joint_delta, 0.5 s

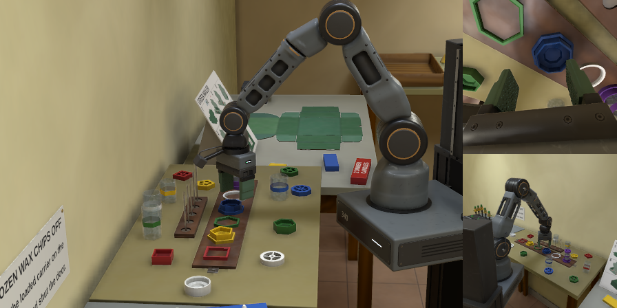R joints 24 22 117 0 41 -46, 426 -162 69, 1 0 -100, 37 -93 0, 67. Torso joints 496. Base. Camera 955 1569 758, -27 -91 -31, -95 30 -3

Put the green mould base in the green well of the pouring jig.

R391394664501444573500 B500500500
